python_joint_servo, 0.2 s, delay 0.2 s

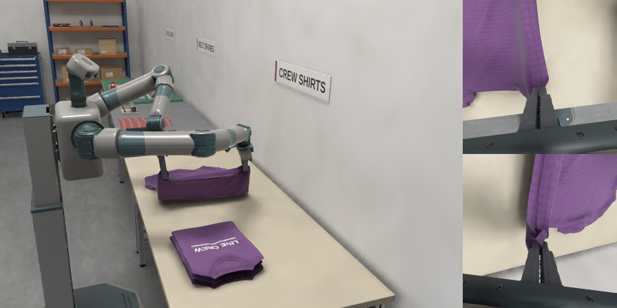R joints 92 27 -100 73 -77 52 -132, 800 -79 980, 27 45 -85, 5 88 48, 4. L joints 114 2 -111 126 -87 64 117, 400 -52 981, 12 0 -99, -6 -100 -1, 3. Torso joints 721. Base. Camera -24 -1908 1750, 36 87 -33, 93 -37 1
right.servo_j([1.611, 0.476, -1.738, 1.271, -1.340, 0.904, -2.299])
right.gripper.move(0.004)
left.servo_j([1.995, 0.041, -1.939, 2.201, -1.525, 1.117, 2.036])
left.gripper.move(0.003)
torso.move(0.721)
base.move(0.000, 0.000, 0.000)

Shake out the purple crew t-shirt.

right.servo_j([1.577, 0.528, -1.787, 1.275, -1.360, 0.874, -2.349])
right.gripper.move(0.005)
left.servo_j([1.903, -0.081, -1.969, 2.078, -1.566, 1.100, 2.056])
left.gripper.move(0.005)
torso.move(0.722)
